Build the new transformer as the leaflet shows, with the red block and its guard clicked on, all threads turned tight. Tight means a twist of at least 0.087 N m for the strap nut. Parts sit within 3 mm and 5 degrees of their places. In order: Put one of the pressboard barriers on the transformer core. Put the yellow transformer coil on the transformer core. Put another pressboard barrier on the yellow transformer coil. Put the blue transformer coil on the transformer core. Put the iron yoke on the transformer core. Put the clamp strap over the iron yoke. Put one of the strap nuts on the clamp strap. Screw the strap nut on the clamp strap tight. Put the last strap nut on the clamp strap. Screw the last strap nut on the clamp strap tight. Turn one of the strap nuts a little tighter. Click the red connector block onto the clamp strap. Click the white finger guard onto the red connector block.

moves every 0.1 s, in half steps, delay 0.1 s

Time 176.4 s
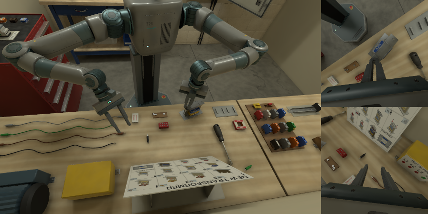C555 R469668333539582458427500431050e362609387 L552671371500600500592500461009e626604413

hold
hold
hold
hold
L501498501500500500505
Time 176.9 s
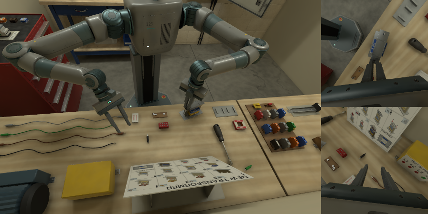C555 R469668333539582458427500431050e362609387 L552671371500600500579500439009e626603413

hold
L501498504500494500500
L501498504499456501500
L501498504499412501500
L500500503500376500500
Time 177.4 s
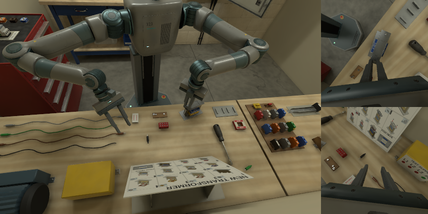C555 R469668333539582458427500431050e362609387 L552671371500600500586500449014e626603413

L500500503500360500500
L500498503500356500500
L501498501500354500500
L501498501500354500500
L501498501500354500500
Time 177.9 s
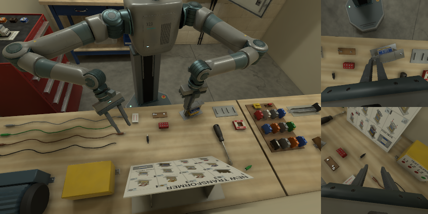C555 R469668333539582458427500431050e362609387 L552671371500600500591500542014e626604413

L500498503500356500500
L501498504500356500500
L501498504500356500500
L503498503499354501500
L501498501499354501500e501500501
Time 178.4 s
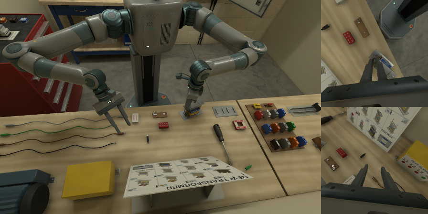C555 R469668333539582458427500431050e362609387 L552671371500600501513499599014e626606413

L501498501500354500500
L500498503500356500500
L500500503500356500500
L500500503499354499500
L501498501500354500500
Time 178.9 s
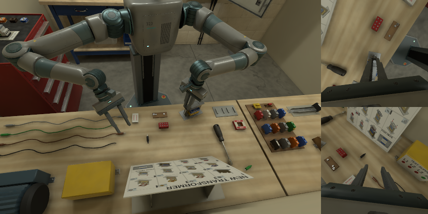C555 R469668333539582458427500431050e362608387 L552671371500600500422500563014e626606413

L500498503500354500500
L503498503500360500500
L501498504500386500500
L501498504500420500500
L500498503500456500500
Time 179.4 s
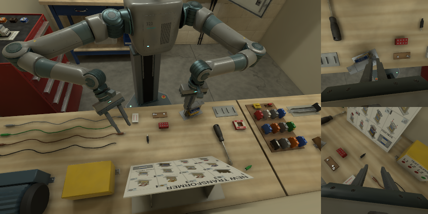C555 R469668333539582458427500431050e362608387 L552671371500600500403500475014e626608413

hold
hold
L501498501500498500493
hold
hold
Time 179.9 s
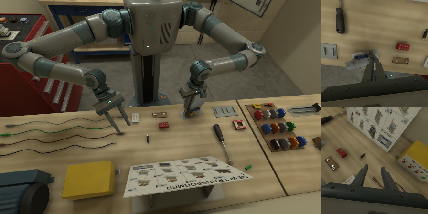C555 R469668333539582458427500431050e362608387 L552671371500600500408500462009e626608413

hold
L501498501500508500500
L501498501500546500500
L501498501499592501500
L501498501499628501500
L503498503499642501500
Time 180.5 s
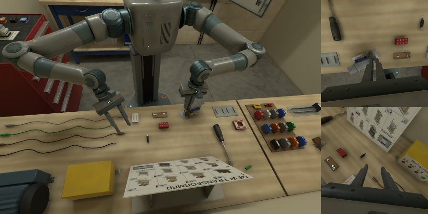C555 R469668333539582458427500431050e362608387 L552671371500600501401500490009e626608413

L503498503499648499500e499490499
L503498503499648499500
L503498503500650500500
L503498503500650500500
L503498503500650500500
